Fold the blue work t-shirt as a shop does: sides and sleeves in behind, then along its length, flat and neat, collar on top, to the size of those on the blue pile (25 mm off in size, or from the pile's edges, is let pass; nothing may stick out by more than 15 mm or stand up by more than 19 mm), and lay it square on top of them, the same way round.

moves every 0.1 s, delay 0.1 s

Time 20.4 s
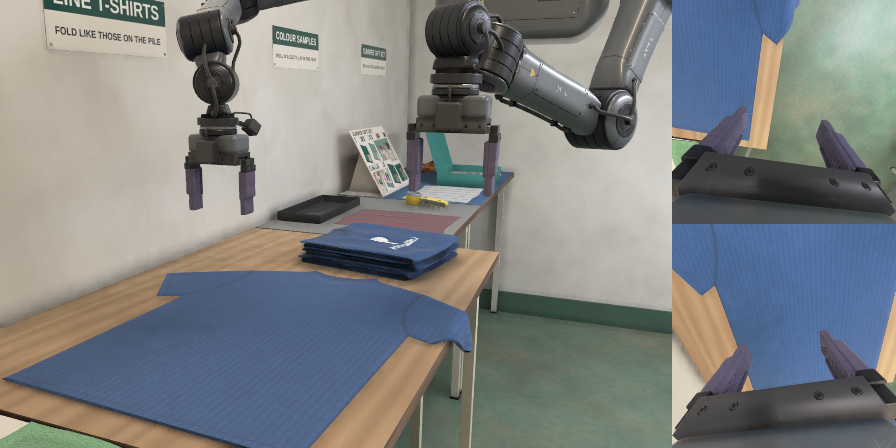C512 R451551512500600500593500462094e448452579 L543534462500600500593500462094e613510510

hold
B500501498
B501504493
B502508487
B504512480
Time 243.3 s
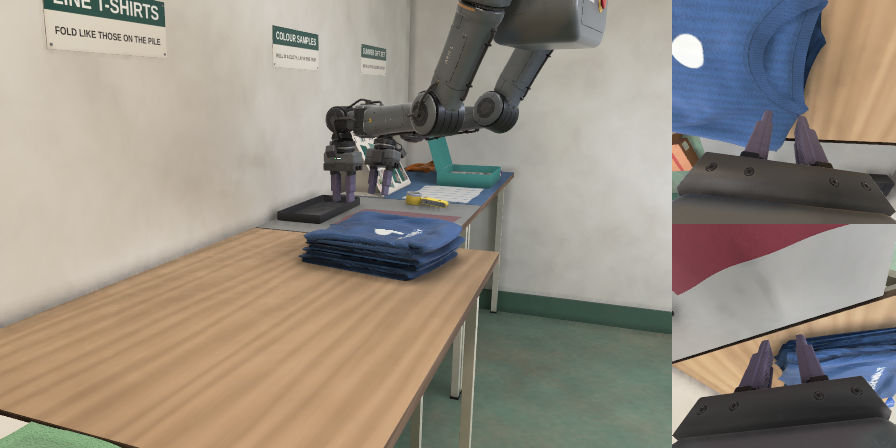C512 R532574698486596476586500448033e608512665 L507572658503600498414503552032e557510587

R506503498495500503500 L513505514
R504502498495500502500 L510503511
R501501499498500501500 Le499501497
L499500500
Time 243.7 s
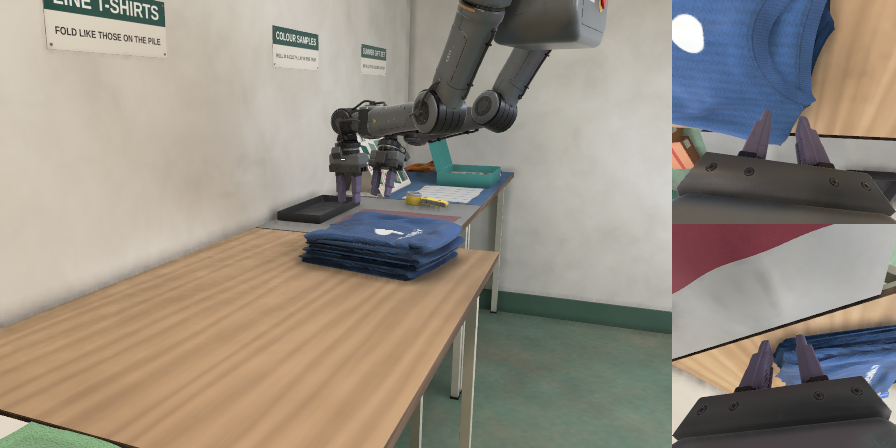C512 R534575698483594470586500448033e606512664 L511573662503600498414504552035e558510589

L500501498500500499500e498503494
R501500500 Le498502495
L500499499500500500500
L500499500
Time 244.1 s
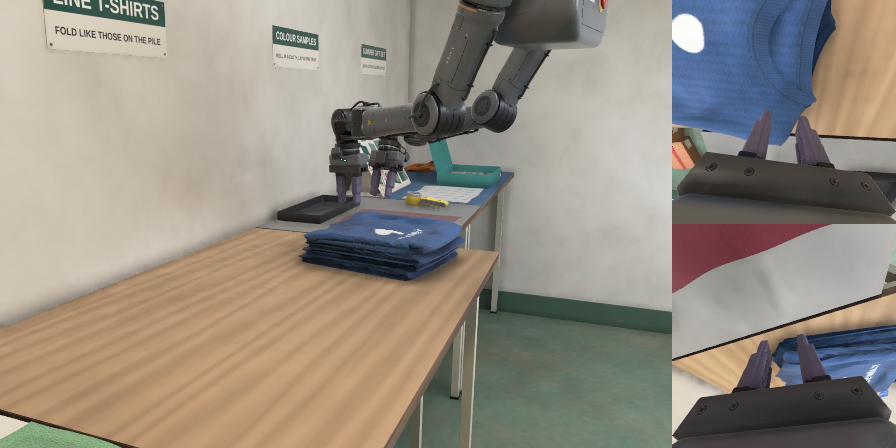C512 R534575698482594471586500448037e607512663 L511573662504600498414504552035e557511587

Le495500499
hold
R500501499498500501500 L503503504
R503503498495500503503 L511507513500500499500e495493510
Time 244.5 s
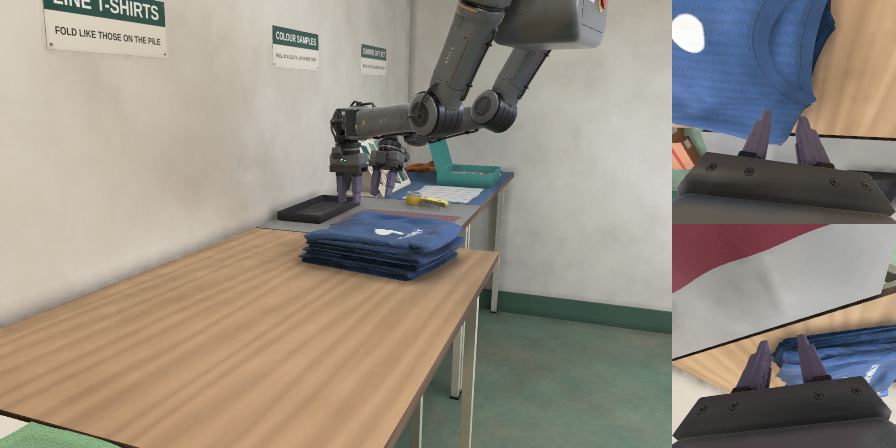C512 R534575698482594470586500448037e606512663 L511574662504600498414504552035e556510587

R505504498494500504500 L515510517499500498500e494492513
R503504497495500503500 L512510515e497493513
R503504496497500502500 L508510509
R503503497498500501500 L503510503500500499500
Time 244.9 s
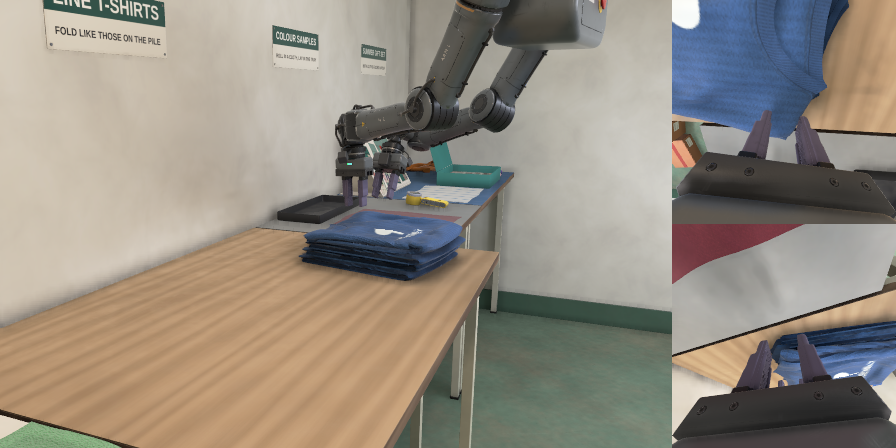C512 R536577696478590463585500448040e605511662 L516578668505600497415506552035e554507592

R503504497498500501500 L501510500
R501503497498500502500 L500509501500500500500
R502503497498500501500 L500509500
R501503497498500501500 L500509500
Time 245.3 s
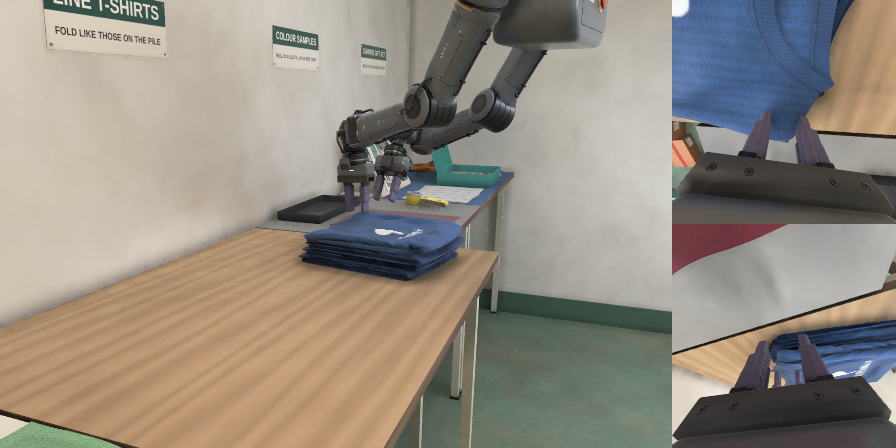C512 R537578695476589461585500448040e605511662 L517582669506600496415507552035e553506593

R500502498498500501500 L500508500
R500502498498500501500 L500507500
R499502498 L500506500500500500497
R499502498499500501500 L500505500
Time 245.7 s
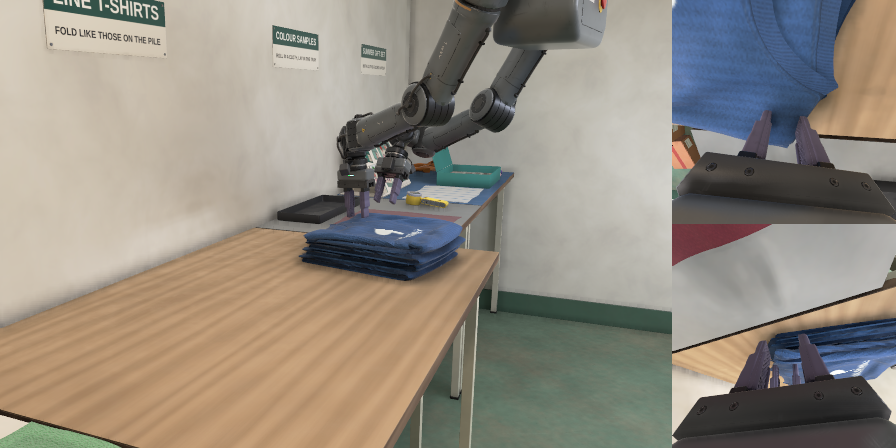C512 R537579694475587458585500448040e605511662 L517585669506600496415507552035e552506593

L500503500
L500501500500500500509
L500501500
hold
hold
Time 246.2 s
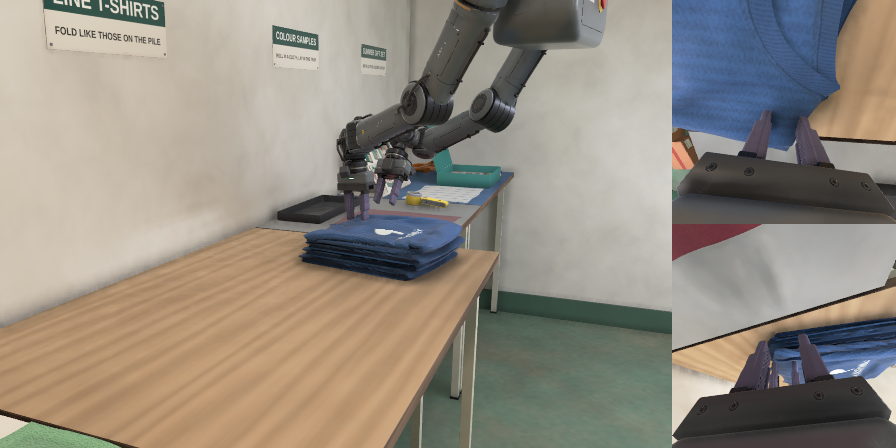C512 R537580694474587457585500448040e605511662 L517587669506600496415507552034e552505594

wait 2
L500501500
L500502500
L500502500
L500502500
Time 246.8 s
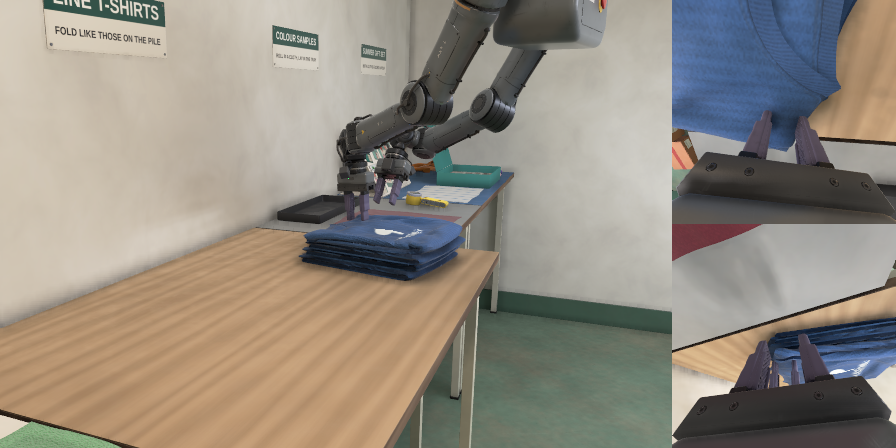C512 R537580694474587457585500448040e605511662 L517587669506600496415507552034e551505594

hold
hold
L500501500500500500497
hold
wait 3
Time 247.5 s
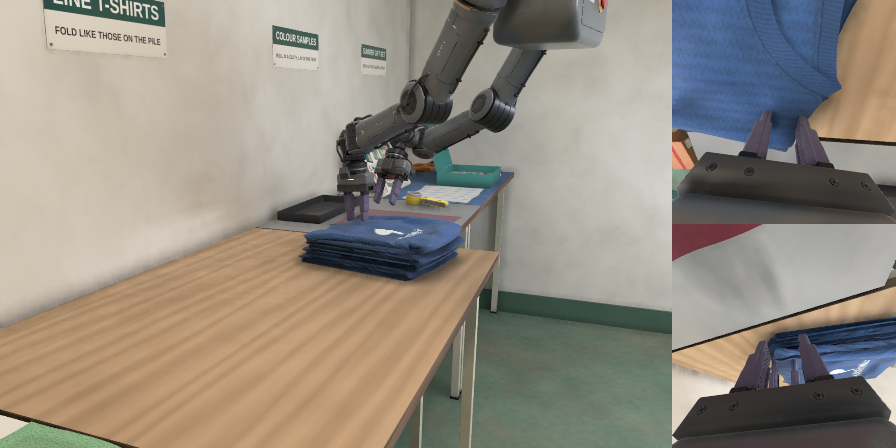C512 R537580694474587457585500448040e605511662 L517588669506600496415508552031e551505594

L500500500501500501497
hold
L499501500500500500500
L499501500
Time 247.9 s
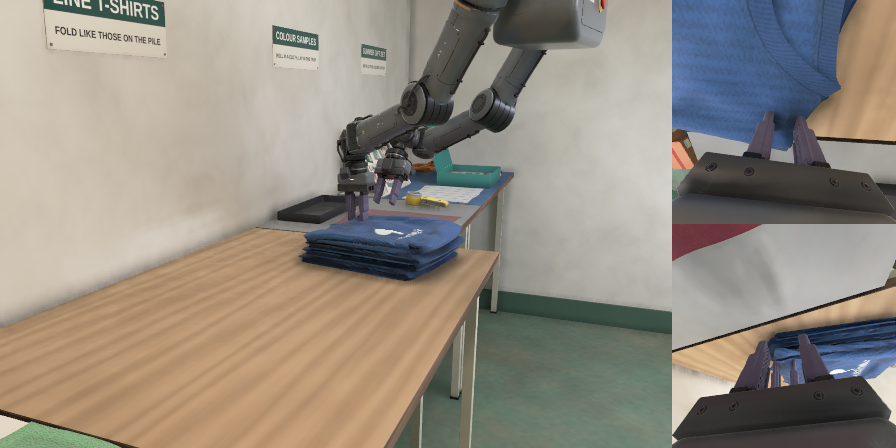C512 R537580694474587457585500448040e605511662 L517588669506600497415507552028e551505594

L500500500500500500497
hold
L499501500500500500497
hold
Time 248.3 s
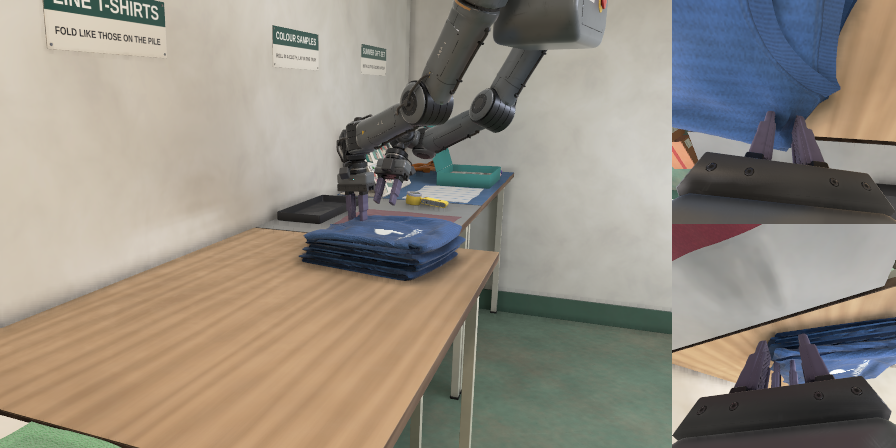C512 R537580694474587457585500448040e605511662 L517588669506600496415507552023e551505594

hold
hold
L500501500500500501497
hold
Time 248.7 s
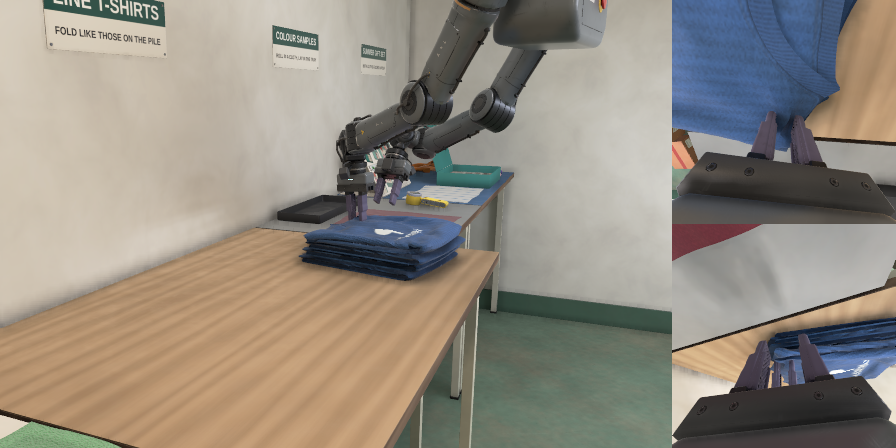C512 R537580694474587457585500448040e605511662 L517588669506600496415507552020e551505594

L500500500500500500497
hold
hold
hold
L500501500500500501497
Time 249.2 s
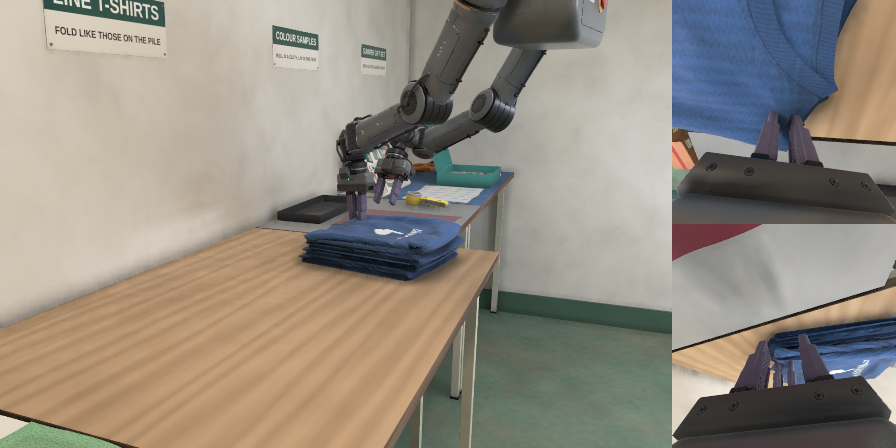C512 R537580694474587457585500448040e605511662 L517588669506600496415508552018e551505594

hold
L500500500500500500497
hold
L500501501500500500497
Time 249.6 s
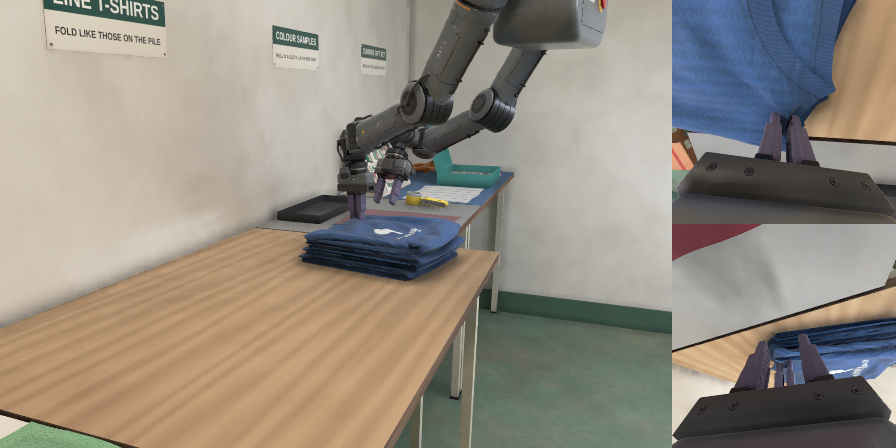C512 R537580694474587457585500448040e605511662 L517587669506600496415507552013e551505594

L500501500
L500500500500500500497
hold
L500500500501500500497
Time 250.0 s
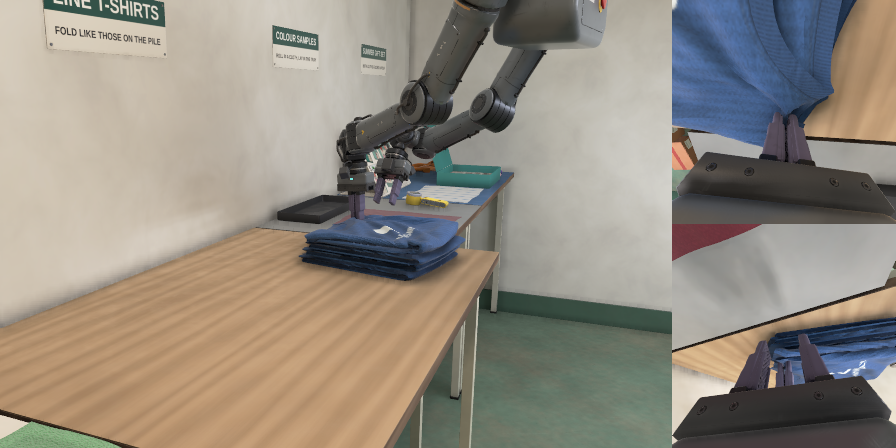C512 R537580694474587457585500448040e605511662 L517587669506600496415507552007e551505594

hold
hold
hold
hold
L500500500499500500506
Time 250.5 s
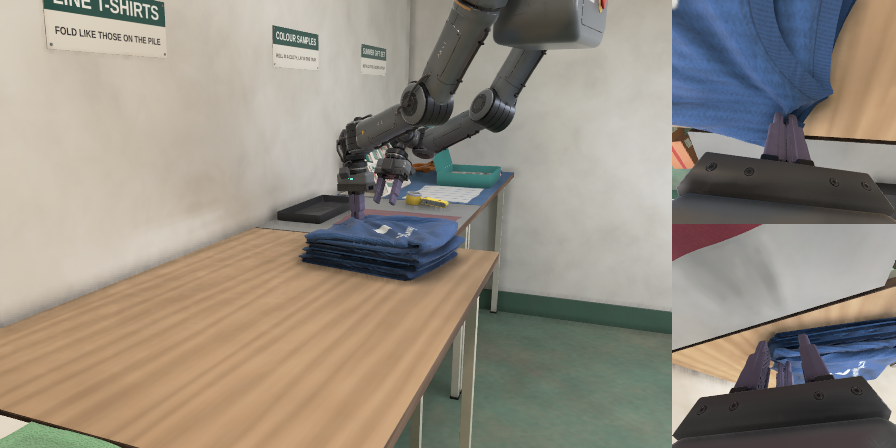C512 R537580694474587457585500448040e605511662 L517587669506600497415507552005e552505594

hold
hold
hold
hold
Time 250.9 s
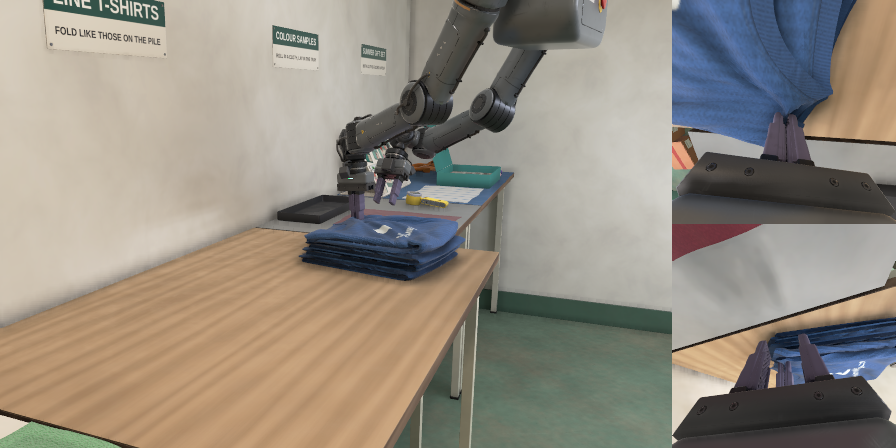C512 R537580694474587457585500448040e605511662 L517587669506600496415507552005e551505594

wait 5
Le494498499
Le490496500
Le489495501
Le488493502
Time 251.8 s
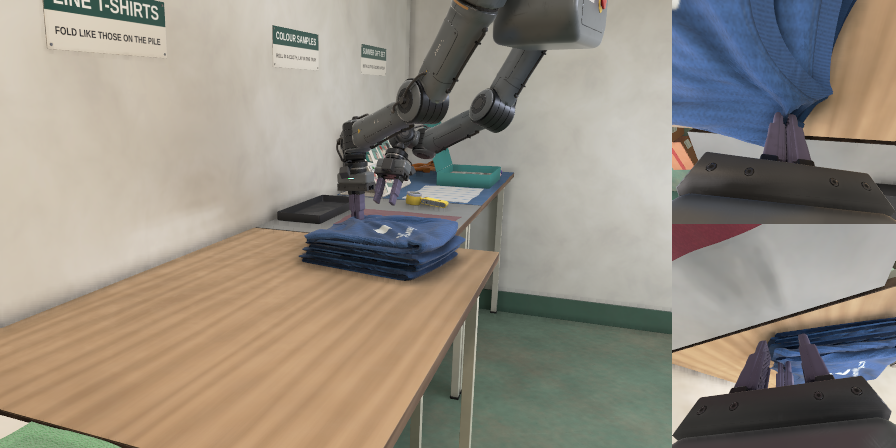C512 R537580694474587457585500448040e605511662 L517587669506600496415507552005e548504595

L500500500501500500500e489493502
L501497499502500499500e495498498
L502495498502500498500e501504494
L503493498503500498500
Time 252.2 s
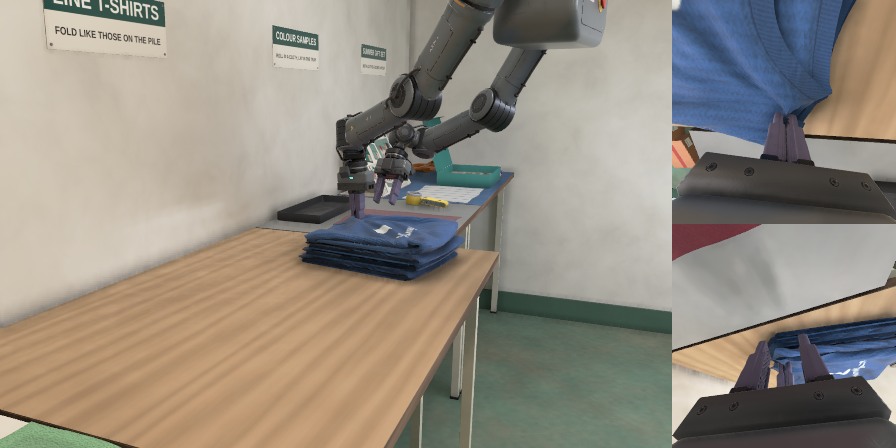C512 R537580694474587457585500448040e605511663 L517586669507600498415507552005e545502594

L503491498504500497500
L503490497505500497500
L503490497506500497500
L503490497506500496500
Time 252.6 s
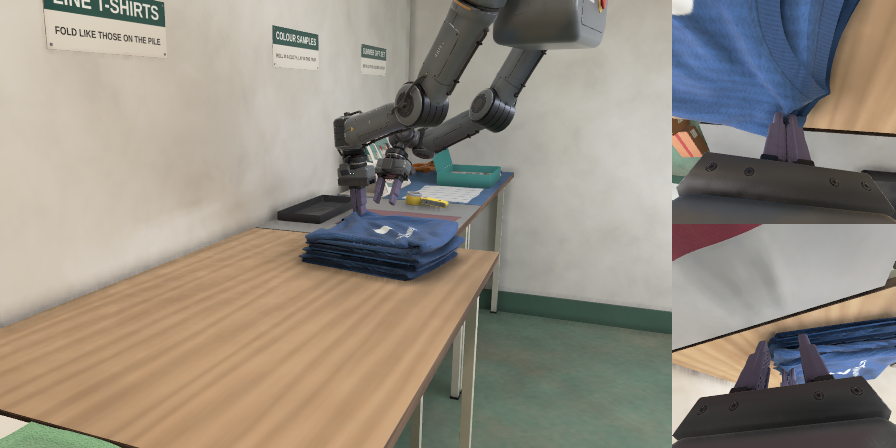C512 R537580694474587457585500448040e605511662 L518582667511599506415506552005e550507589

L502490497506500496500
L502490497506500496500
L502491497506500496500
L501491497506500496500
